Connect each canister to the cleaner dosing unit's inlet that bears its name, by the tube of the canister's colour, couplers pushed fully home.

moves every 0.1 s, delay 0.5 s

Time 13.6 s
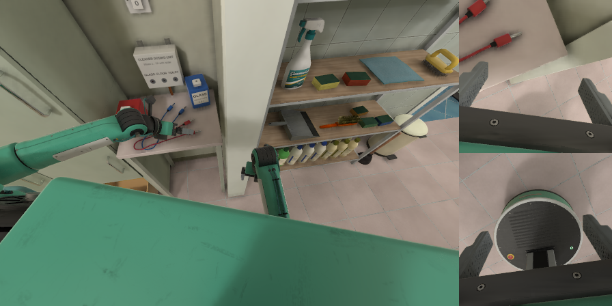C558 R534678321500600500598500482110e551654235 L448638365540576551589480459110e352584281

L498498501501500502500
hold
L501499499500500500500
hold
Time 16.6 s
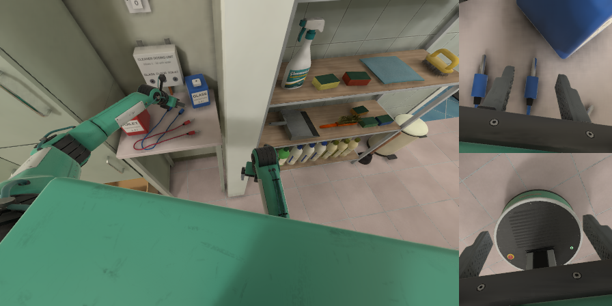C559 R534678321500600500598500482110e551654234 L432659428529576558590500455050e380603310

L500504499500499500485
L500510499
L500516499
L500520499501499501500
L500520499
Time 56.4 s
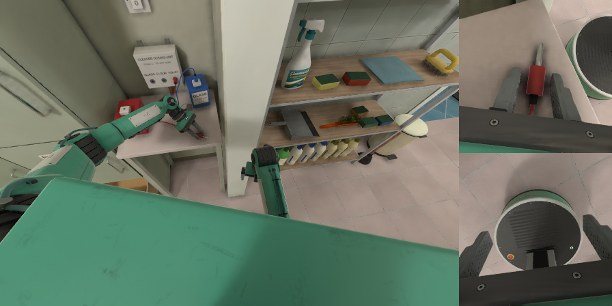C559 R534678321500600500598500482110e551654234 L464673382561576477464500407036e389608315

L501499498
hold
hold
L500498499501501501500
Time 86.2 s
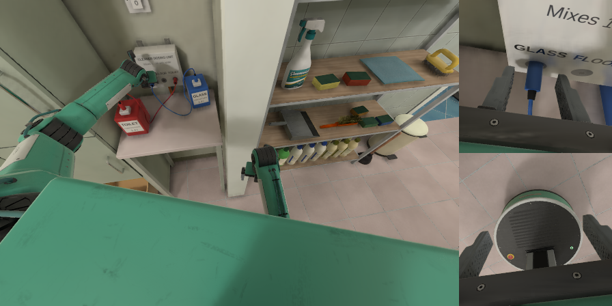C559 R534678321500600500598500482110e551654234 L398635443488570570599500517050e377591314

L502491492
hold
hold
hold
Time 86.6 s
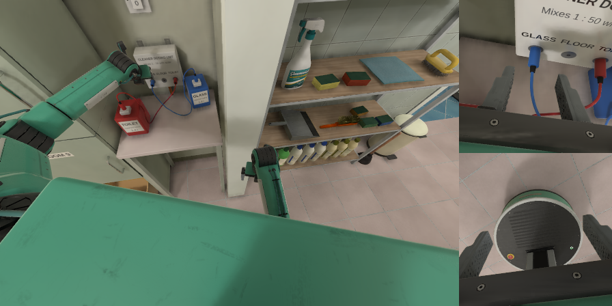C558 R534678321500600500598500482110e551654234 L400620430488570570599500517050e367585307

hold
hold
hold
hold
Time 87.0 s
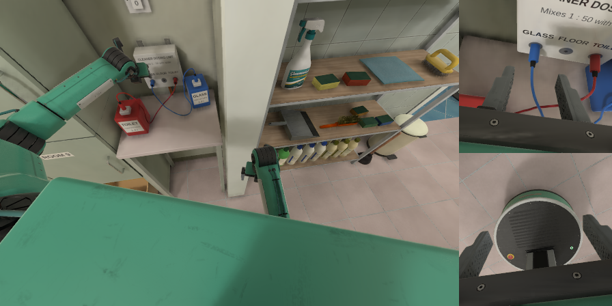C559 R534678321500600500598500482110e551654234 L401618428488570570599500517050e366584306

hold
hold
hold
hold
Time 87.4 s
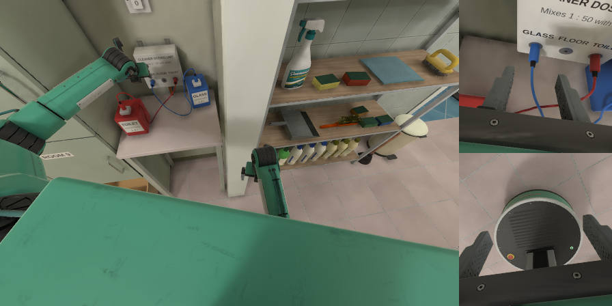C559 R534678321500600500598500482110e551654234 L401618428488570570599500517050e366584306

hold
hold
hold
hold
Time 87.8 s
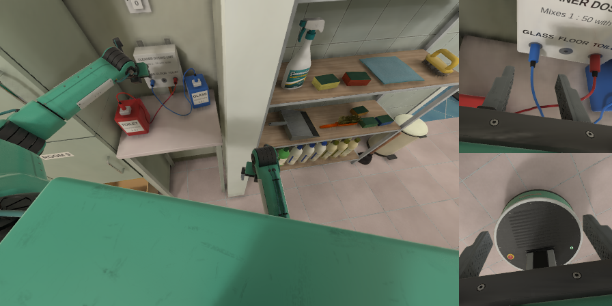C559 R534678321500600500598500482110e551654234 L401618428488570570599500517050e366584306

done
